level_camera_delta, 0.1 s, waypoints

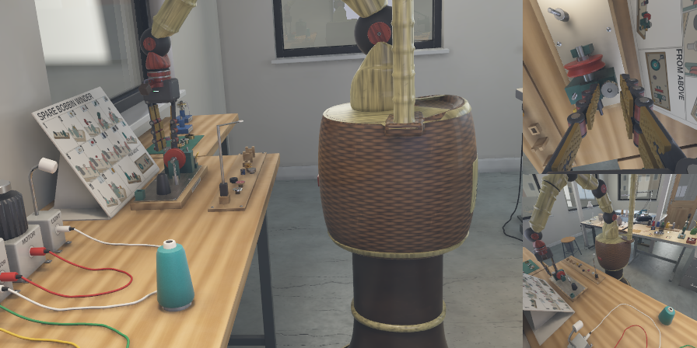R -293 363 1652, 0 100 1, -95 0 32, 30. Base. Camera 471, -2 28 96, 100 7 0

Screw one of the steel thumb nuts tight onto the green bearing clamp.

R500500500500445500500 B500500500
